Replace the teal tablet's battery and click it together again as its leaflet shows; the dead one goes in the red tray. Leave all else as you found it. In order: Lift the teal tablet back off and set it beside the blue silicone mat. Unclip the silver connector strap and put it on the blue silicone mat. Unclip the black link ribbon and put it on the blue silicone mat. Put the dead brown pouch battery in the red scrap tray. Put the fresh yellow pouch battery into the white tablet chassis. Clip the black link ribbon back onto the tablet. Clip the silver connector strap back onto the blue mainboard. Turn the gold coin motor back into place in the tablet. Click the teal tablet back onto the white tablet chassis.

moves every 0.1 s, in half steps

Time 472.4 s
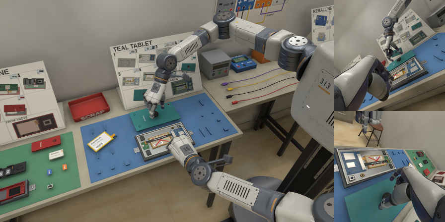C543 R492676434500600499446499416044t515505627i516583618m507543575r490540566l478539559e566607503 L512672383475582551537557426000t521456580i517453624m506457574r490459566l478461560e582609290

R537502450496544503500t500499497i501490490
R536502453496542503500t500503494i501490497
R537504450496544503500t501508487
R536508453498544502500t501512483
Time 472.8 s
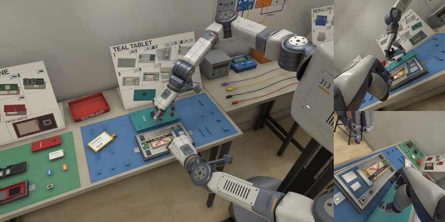C543 R499677425497600498425496434036t515506622i517571608m507543575r490540566l478539559e568607504 L512672383475582551537557426000t521456580i517453624m506457574r490459566l478461560e582609290

R531510458499540504500t501511486i501496500
R522512465499534504500t500510492i500497500
R516512477498524502500t501510498
R510512488498516502500t500504500
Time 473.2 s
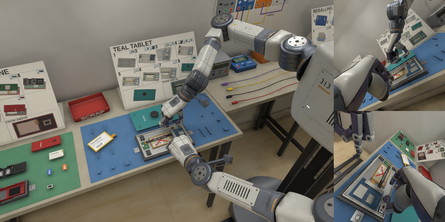C543 R506679416494600498409494459018t516521606i517566607m507543575r490540566l478539559e564609501 L512672383475582551537557426000t521456580i517453624m506457574r490459566l478461560e582609290

R503506495t500501500i500497499m500500498r500501499l501500499
R502502498500502500500t500502500i500499500m500501500r500500501l501500500
R500500500t501504500r500500501
Rt501505500i500501501m500500501l500500501
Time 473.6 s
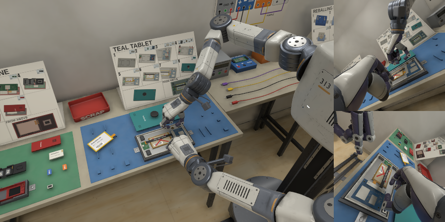C543 R507680415493600497408493462014t517525607i518565607m507544574r490540566l479539559e563610500 L512672383475582551537557426000t521456580i517453624m506457574r490459566l478461560e582609290

R498502500t500501499i500499500e498496498
R498514500t500502500i500501500e493494495 L496502509
R498524500t500501500e493502493 L490504522
R498530500i500501500 L484508544
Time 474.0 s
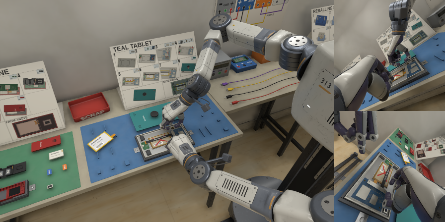C543 R506683415493600497408493462011t517528607i518565608m507543574r490540566l479539560e562610500 L511673385475582551537557426000t521456580i517453624m506457574r490459566l478461560e581609292

R500530500 L477512559
R500526502 L472518568
R500516502 L474522566e480532569
L481532550e488538557
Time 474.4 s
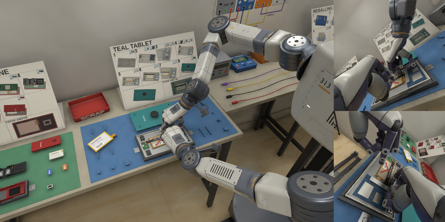C543 R506688416493600497408493462011t517528606i518566607m507543574r490540566l479539560e561612499 L505676398475582551537557426000t521456580i517453624m506457574r490459566l478461560e577614305

L489538527e497536537
L496532509e501528518
L498524502e503520507
L500518498e503516504
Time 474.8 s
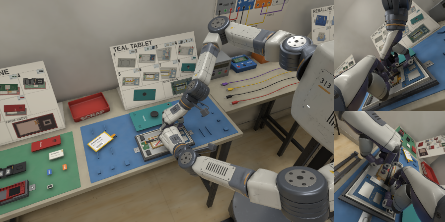C543 R506688415493600497408493462011t517529606i518566607m507543574r490540566l479539560e561612499 L503683402475582551537557426000t521456580i517453624m506457574r490459566l478461560e576620311

L502520498e504516501
L502518498
Ri499500501 L501520496
L500520498
